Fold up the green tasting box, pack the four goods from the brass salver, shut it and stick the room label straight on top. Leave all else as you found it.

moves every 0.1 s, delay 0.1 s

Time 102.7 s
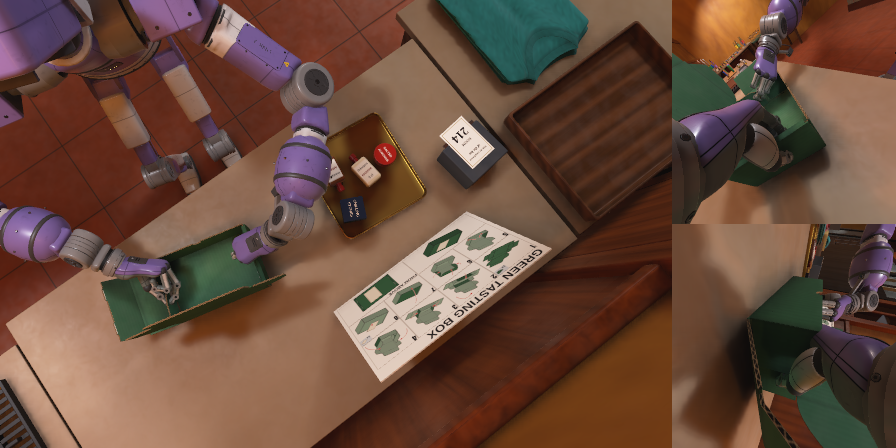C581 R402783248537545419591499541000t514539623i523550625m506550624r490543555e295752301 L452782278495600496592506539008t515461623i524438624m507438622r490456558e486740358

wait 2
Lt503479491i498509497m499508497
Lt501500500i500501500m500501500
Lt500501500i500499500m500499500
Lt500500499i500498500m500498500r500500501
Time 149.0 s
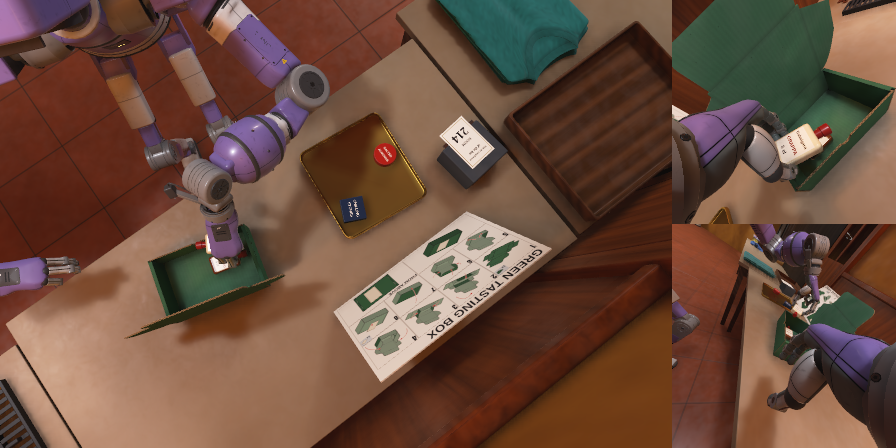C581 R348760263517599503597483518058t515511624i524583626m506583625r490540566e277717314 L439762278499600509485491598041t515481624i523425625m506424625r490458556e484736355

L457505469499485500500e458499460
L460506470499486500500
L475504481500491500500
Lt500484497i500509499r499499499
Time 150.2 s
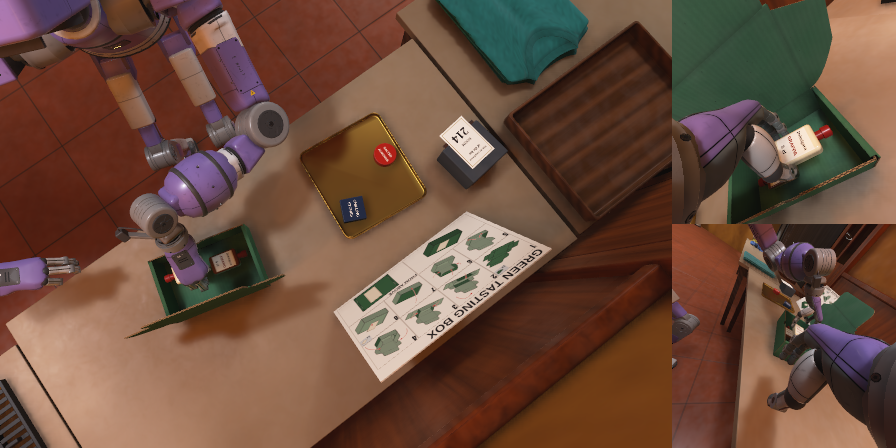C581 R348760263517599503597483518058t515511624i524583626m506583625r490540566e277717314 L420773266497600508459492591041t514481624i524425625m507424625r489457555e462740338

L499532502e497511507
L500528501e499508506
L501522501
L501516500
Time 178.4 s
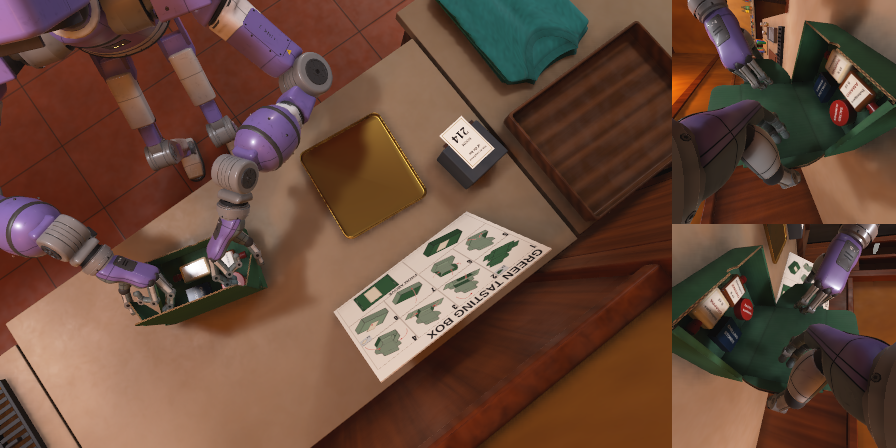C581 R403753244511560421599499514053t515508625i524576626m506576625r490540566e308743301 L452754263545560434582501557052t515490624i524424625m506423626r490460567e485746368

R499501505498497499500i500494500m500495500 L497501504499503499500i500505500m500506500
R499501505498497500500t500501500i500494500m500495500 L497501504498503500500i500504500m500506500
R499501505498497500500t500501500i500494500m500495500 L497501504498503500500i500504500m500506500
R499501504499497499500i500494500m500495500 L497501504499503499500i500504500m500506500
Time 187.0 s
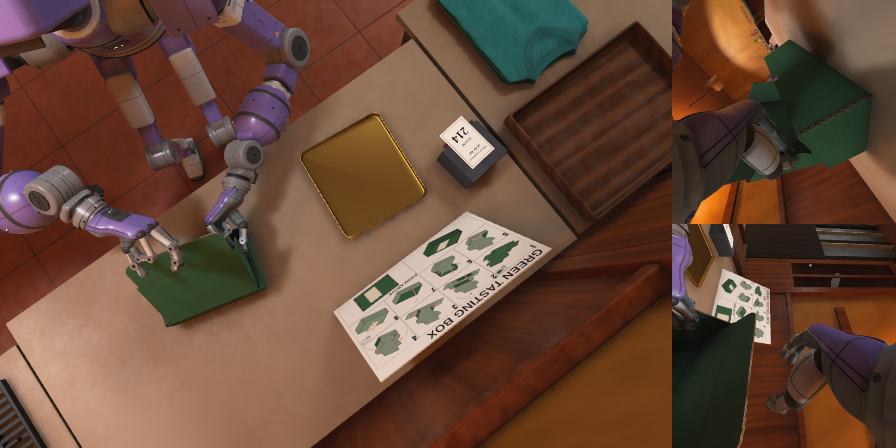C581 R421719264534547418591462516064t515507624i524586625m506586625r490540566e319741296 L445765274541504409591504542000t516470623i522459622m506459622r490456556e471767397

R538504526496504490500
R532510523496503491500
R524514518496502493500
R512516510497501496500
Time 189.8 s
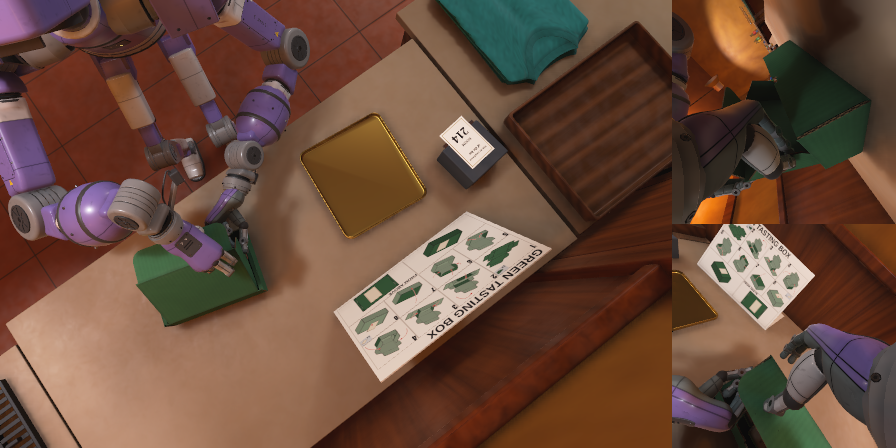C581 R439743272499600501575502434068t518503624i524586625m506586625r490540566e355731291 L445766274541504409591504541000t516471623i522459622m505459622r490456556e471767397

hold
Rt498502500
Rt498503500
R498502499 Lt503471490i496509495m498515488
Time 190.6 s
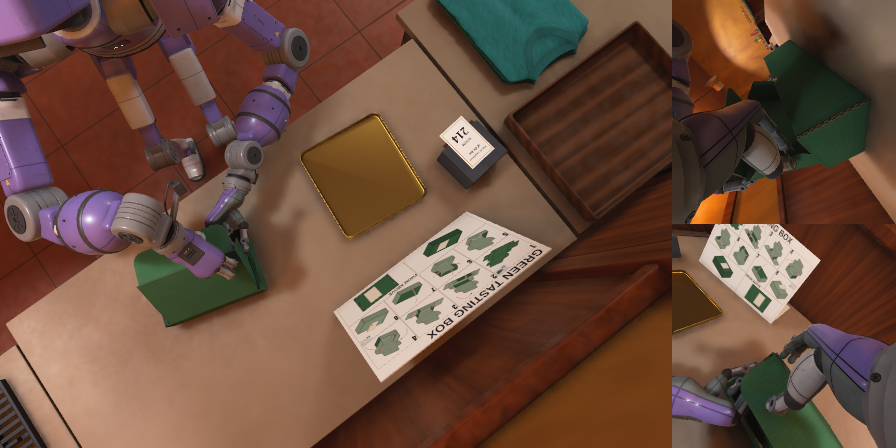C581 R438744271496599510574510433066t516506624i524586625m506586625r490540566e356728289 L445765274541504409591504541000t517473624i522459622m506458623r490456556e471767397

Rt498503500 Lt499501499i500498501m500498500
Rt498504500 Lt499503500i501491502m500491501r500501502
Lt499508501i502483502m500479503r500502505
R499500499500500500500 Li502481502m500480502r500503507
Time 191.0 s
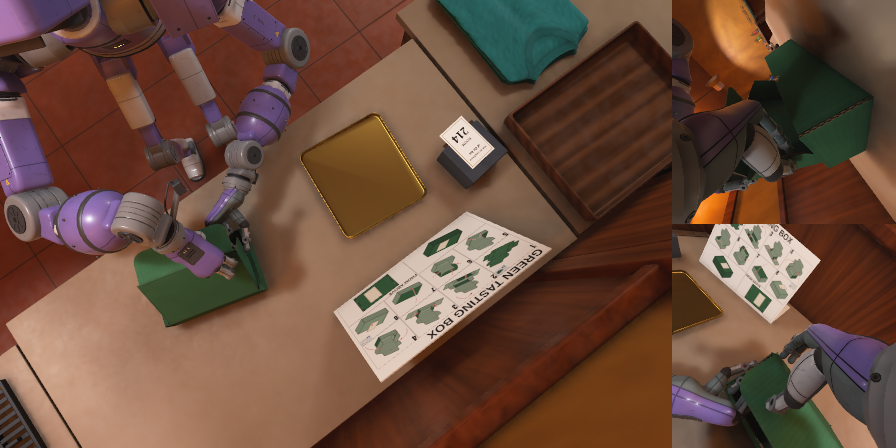C581 R438745271496599510574510433066t516506625i524586625m506586625r490540566e356728290 L445765274541504409591504541007t516476623i522455623m506454622r490457556e471767397

Rt497505500 Lt499502500i501484501r500502506
Lt500497500m500495501r500501504
Lt500495500r500500503
Rt498505499 L500501503t500495500i500498500
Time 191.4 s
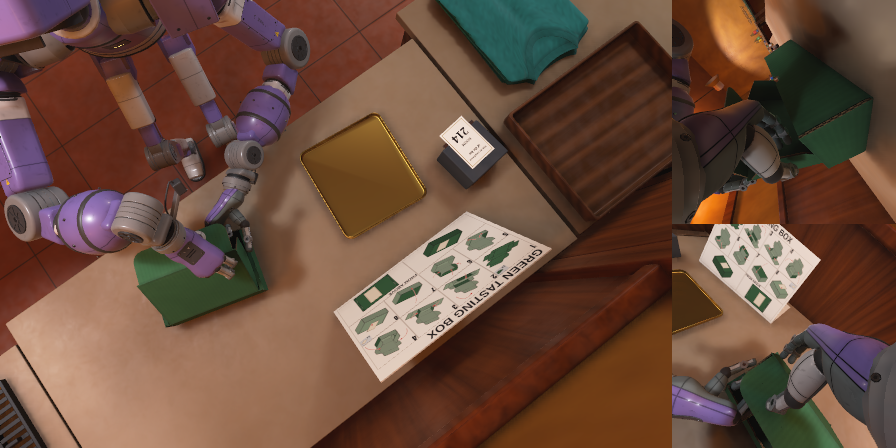C581 R438744272496599511574510433065t515506625i524586625m506586625r490540566e356728290 L445765274541504409591504541031t515480624i524435625m506434625r490460564e471767397

L498502517503500501500t500495500
Rt498506499 L497503530506500502500m501499500
L498503535507500504500
Rt499505500 L500503531506500507500
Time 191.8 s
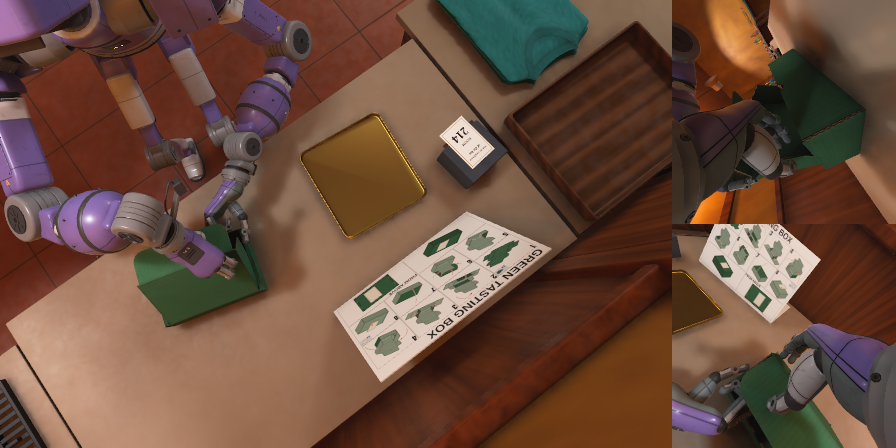C581 R438744272496599511574510433064t514507624i524586625m506586625r490540566e356728290 L444766281541509409591504542027t515474624i524433625m506433625r490460566e473766403

R499501498 L505503520505499512500
L509502509504499516500
L511501504504499518500
Rt500505501 L512501503504498518500
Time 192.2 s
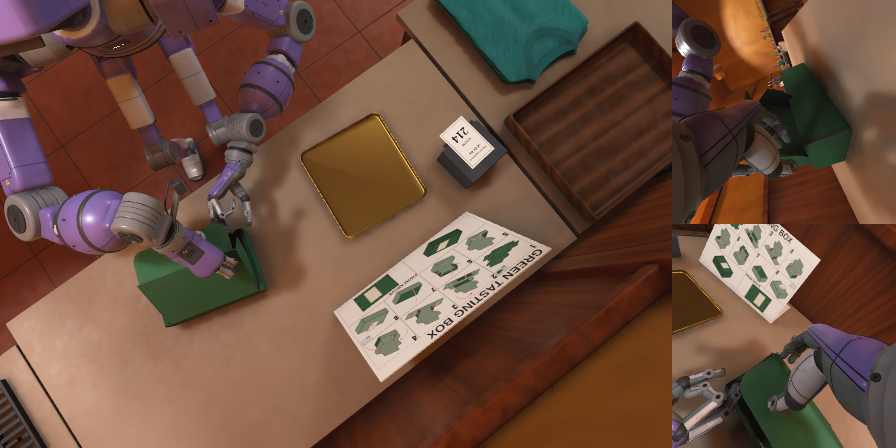C581 R438744272496599511574510433064t514507624i524586625m506586625r490540566e356728290 L446768290539522411589516543026t516474624i524433625m507432625r490460566e475762412

L511501504504498518500
L511501503503499518500
L509502502503498518500
Rt500505500 L507504500504496517500
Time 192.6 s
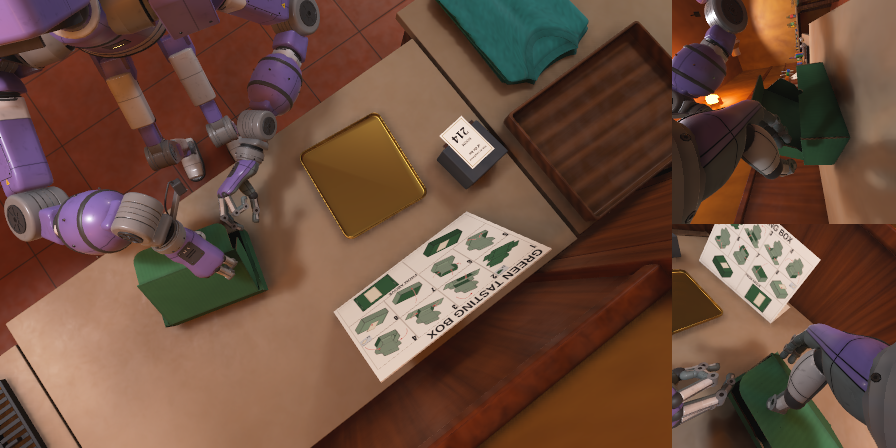C581 R438744272496599511574510433064t515507625i524586625m506586625r490540566e356728290 L451768292532537413581536546026t516474624i524433625m507432625r490460566e478760415

L503504497505494517500
L500505494505492516500
L499505493506492516500
L499506494505492515500
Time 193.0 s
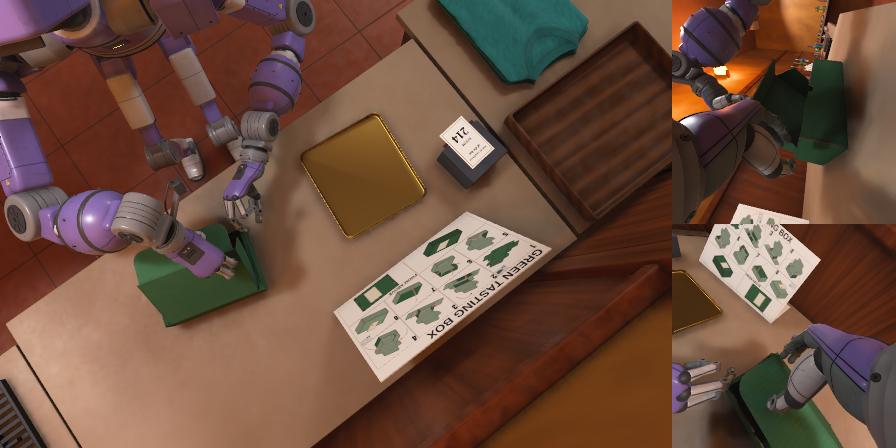C581 R438744271496599511574510433064t515507625i524586625m506586625r490540566e356728290 L452771291528551419566552555026t516474624i524433625m507432625r490460566e473763415

Rt500505500 L499509496503495510500
L499512498502497505500
L500509499
hold
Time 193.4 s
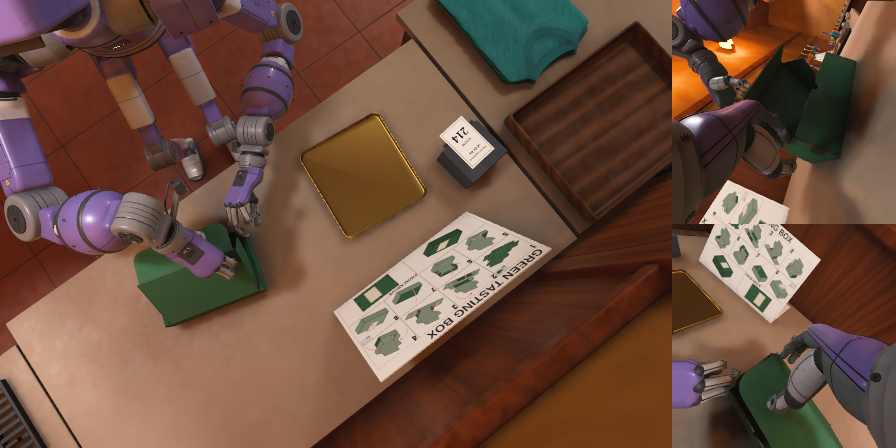C581 R438744271496599511574510433064t515507625i524586625m506586625r490540566e356728290 L451774290526559424552558562027t516474624i524432625m507432625r490460566e466768413

hold
R499502498500501500500 Li501503500
R498507496500505500500t501505500
R497512495499509500500 Li501504500
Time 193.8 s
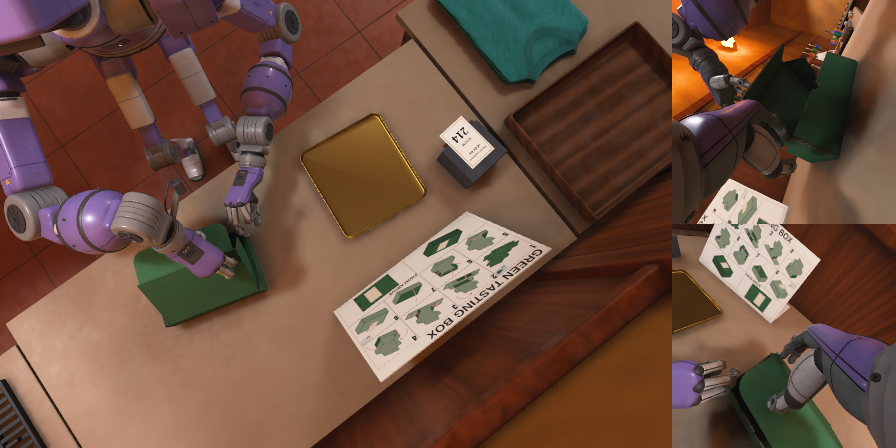C581 R438744272496599511573510433064t515507625i524586625m506586625r490540566e356728290 L451774290525559423551559563027t516474624i523431625m507432625r490460566e466769414

R496515494499512501500
R496515494499512501500 Li501504500
R498515494499510500500 Li501505500
R498516494499507500500
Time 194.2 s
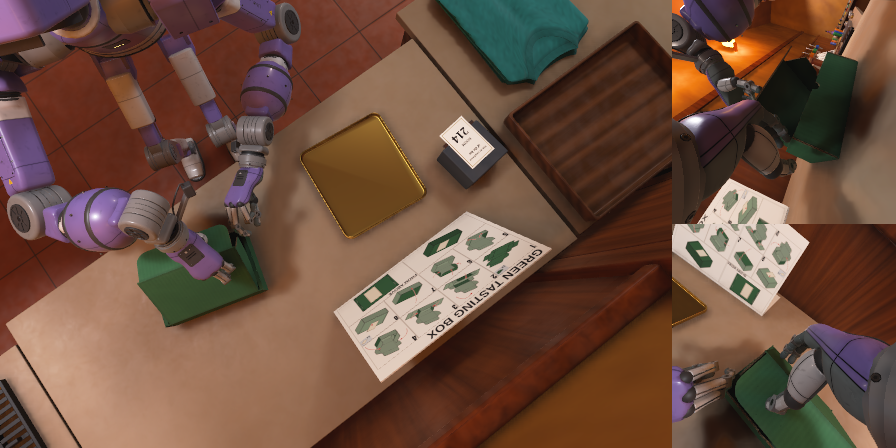C581 R437749270496599510562511422065t516506624i524586625m506586625r490540566e356731291 L451774290525559423551559562027t516474624i523431626m507432625r490460566e466769414

R499516494499506500500
R499515495499505500500
R498515496499505500500t499507499 Li501505499
R497514498500504501500
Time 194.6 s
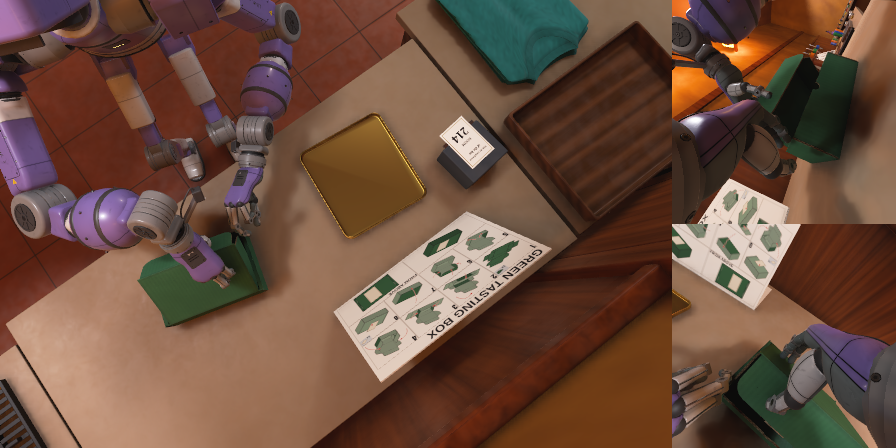C581 R437755269497599510554510417065t515506624i524586625m506586625r490540566e356734292 L451774290525559423551559562027t516474624i524432626m507432625r490460566e466769414

R498510498t499507500
hold
R499504497500500500500t499508500
Rm501500500 Li500506498
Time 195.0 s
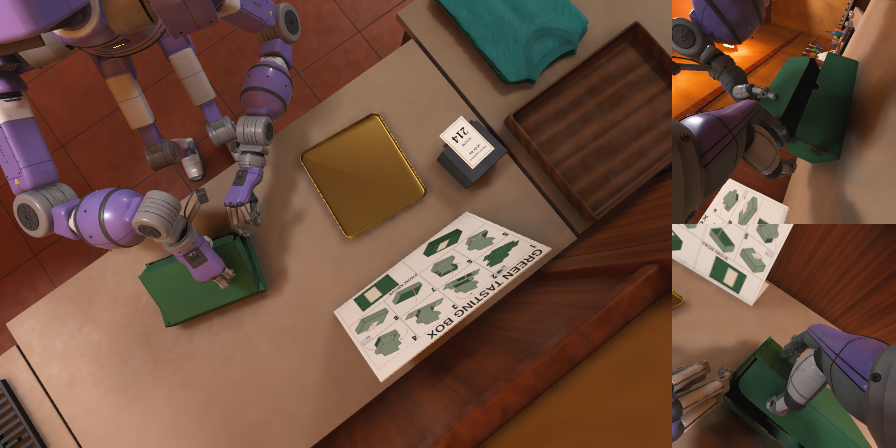C581 R436758269497599510551510415066t515506624i524587625m506587625r490540566e355735292 L451774290525559423551559562027t516474624i524432626m507432625r490460566e466769414

Rt499509500
hold
Rt499509501i500499500
Rm500499501
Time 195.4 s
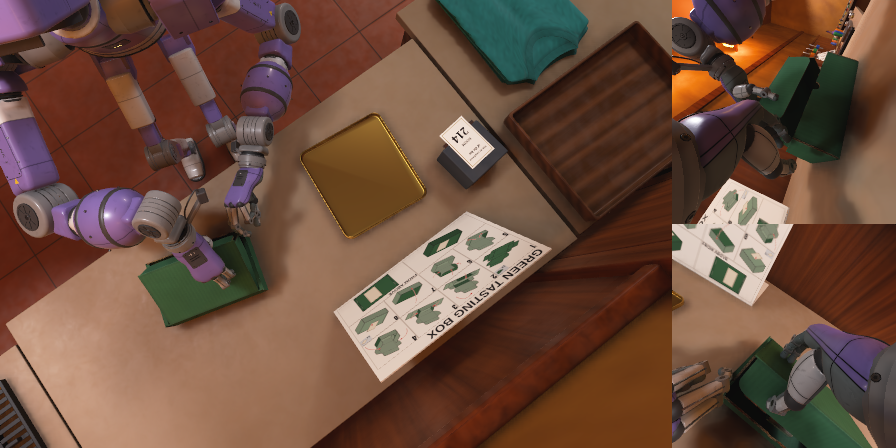C581 R436758269497600509551510415065t515506624i524587625m507587625r490540566e355736292 L451774290525559423551559562027t516474624i524432625m507432625r490460566e465769413

R498505499497500499500 Li500507499
R498509502492500497500
R497512504488500496500
R497514505487500495500m500500499
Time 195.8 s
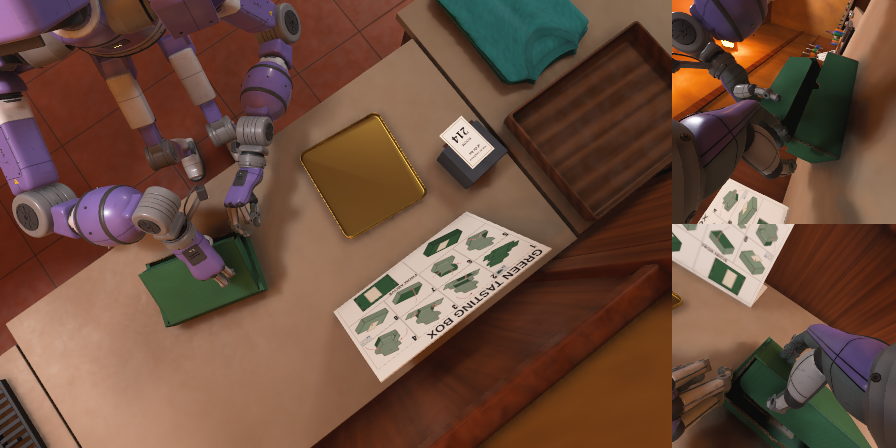C581 R436760270499600504551504414064t515508625i524586625m507586626r490540566e353737293 L451774290525559423551559562027t516474624i524432626m507432625r490460566e465769413

R498514505488500495500e484511504
R498513505487500495500
R498513504489500496500i501500500 Li501507498
R498513504492500497500
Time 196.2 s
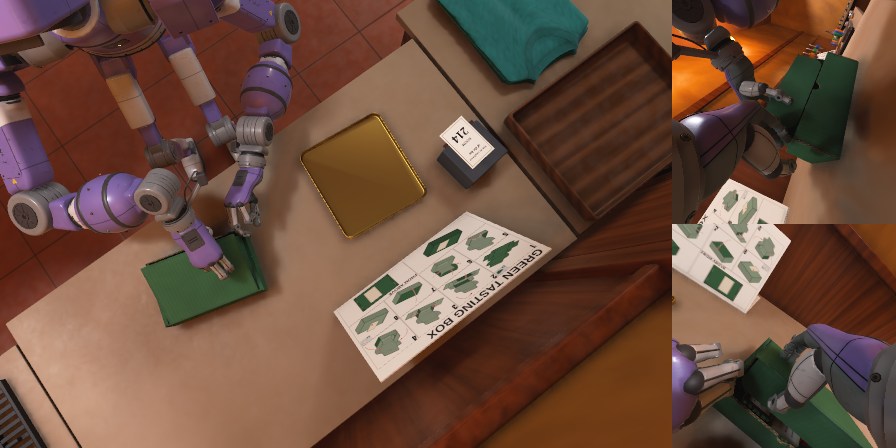C581 R436764272506599484551483415063t514508625i523586625m507586625r490540566e347743295 L451774290525559423551559562027t516474624i523432626m507432625r490460566e465768413

R498508504498499499500
R497502505504499502500t501506499
R491496508507500503500t501505499i500497500 Li500508499
R482492513506500503500i500494500m500495500
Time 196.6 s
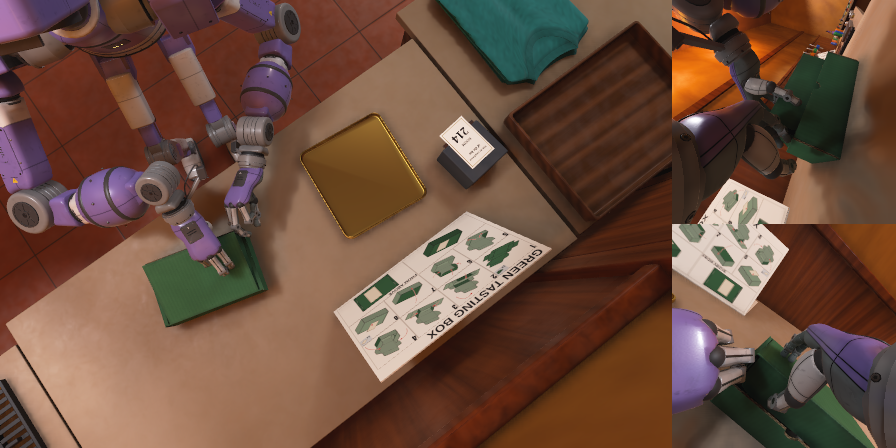C581 R435767274509598480550478417066t514509625i524590625m507590625r490540566e345745296 L451774289525559423551559562027t516474624i524432625m507432625r490460566e465769413

R473491515505499502500t500504500r500500498
R469493515504499502500t500495500i499497500m500496500r500500501
R476496511503500502500t500494500r500500501e483497497
R488499505i499497500m499496500
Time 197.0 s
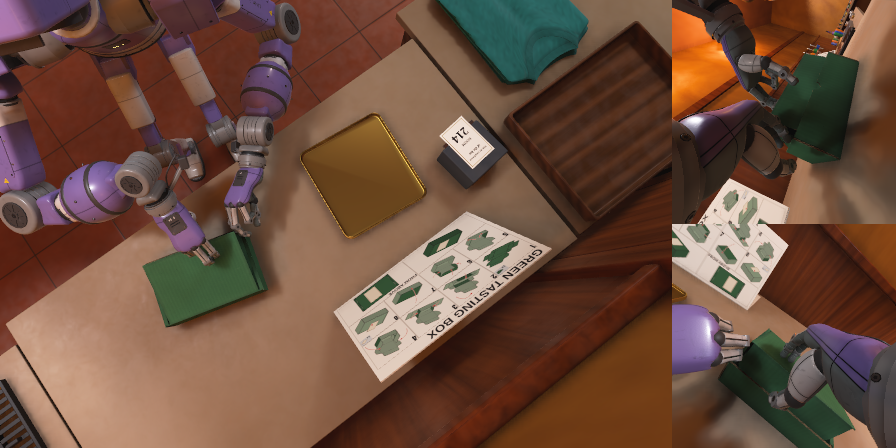C581 R425763280507599486551484416060t515513624i524588625m507589625r490540565e339745296 L451774290525559423551559562027t516474624i524433626m507432625r490460566e465768414

R496501501i500497501
Rm499495500
hold
R499506500i500497500 Li499508498
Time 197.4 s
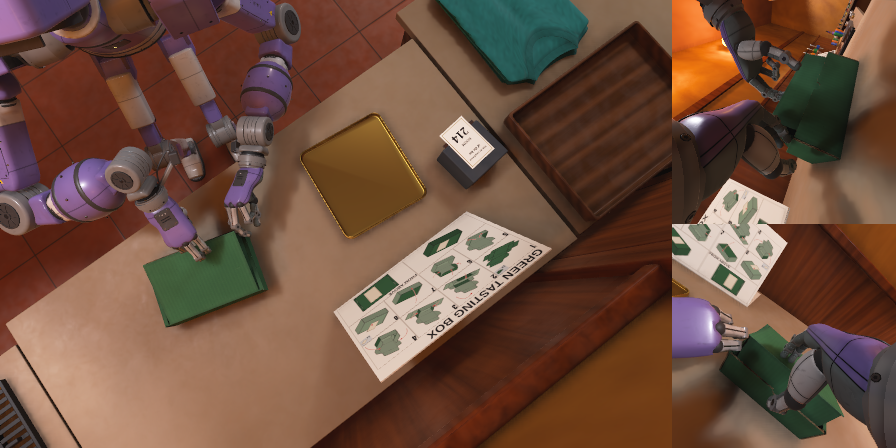C581 R423762282506599487551485415065t515508624i524587626m506588625r490540566e337744295 L451774290525559423551559562027t516474624i524433626m507432625r490460566e465769413

R498512501503500502500m500496500
R498517503504500502500i500497500
R498518503504500502500
R499518503503500502500
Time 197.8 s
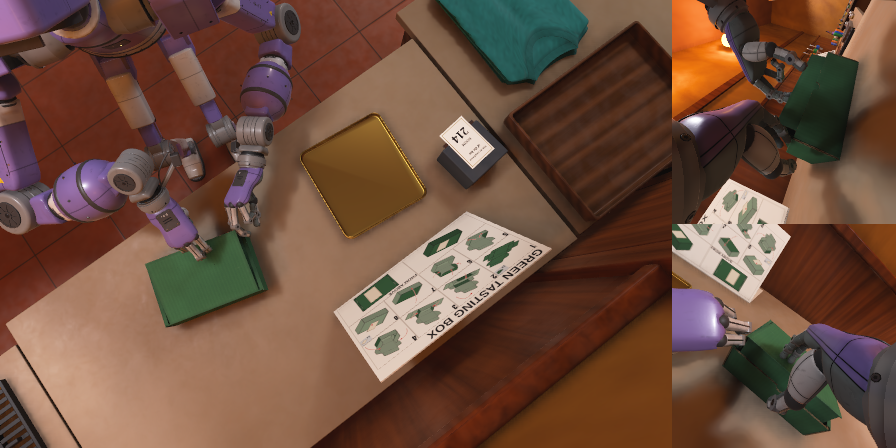C581 R422766283505599489551488415063t515508624i524585626m506586625r490540566e337746296 L451774290525559423551559562026t516474624i523433626m507432625r490460566e465769413

R499521504504500502500m501497500 Li500508497
R499517503i500499500
R499507500502500501500 Li501508497
hold
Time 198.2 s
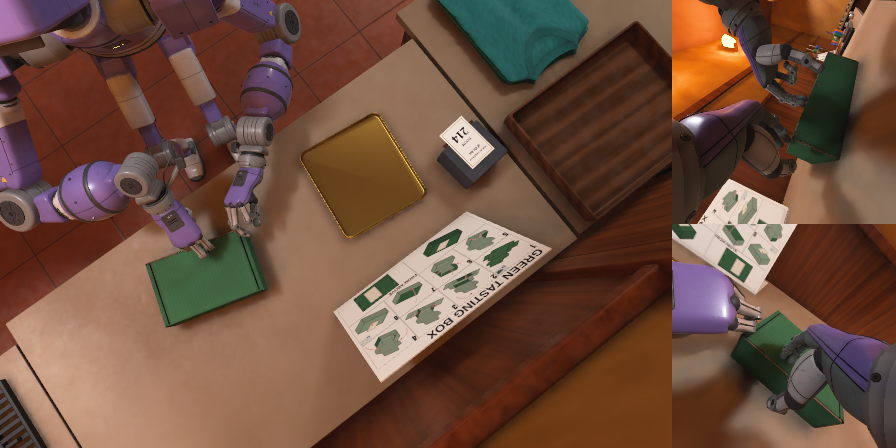C581 R422772284504600493551492415062t515508624i524585626m506585625r490540566e336749298 L451774290525559423551559562027t516474624i523433625m507432625r490460566e466769413

Ri500501500m500499501
Rt500502501i500499500m500498501 Li500505499m500501500
R500491500t500507500i500494500m500493500 L502499503t500498500i500501500m499502500
R500477499t500513500i500489500m499488500 L506489508t500493499i499502500m499504499r500500499
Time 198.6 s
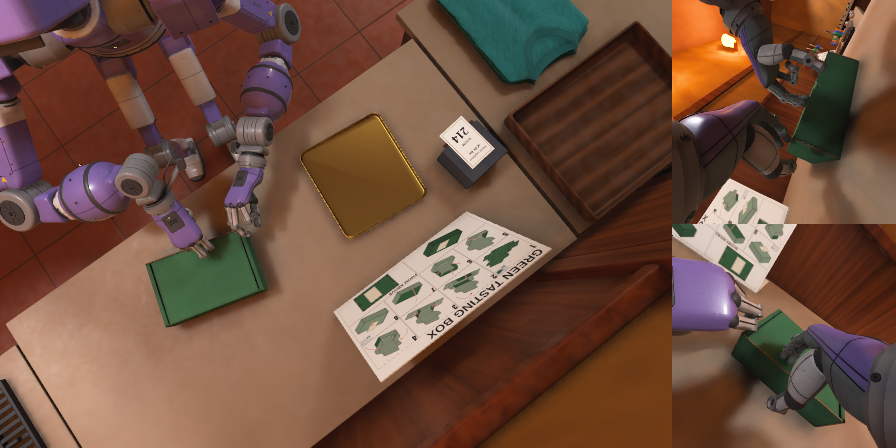C581 R422773284503600494552493415062t515508624i524585626m507584626r490540566e336749298 L451774289525559423551559562027t516474624i524432625m507433625r490460566e465769413

R492470493500497500500t500511500i500488500m500487500 L515482512500498500500r500500498
R479476484500491501500t500511500i500493500m500494500e474482490 L524482514498495502500t500493499i499502500m500503499r500500497
R468486475500486501500t500502500i500494500m500495500e455481493 L533487514497491504500t499504501i500500501m500498501r500500501
R463494471501484500500t500503500 L539492513496489506500i501499501
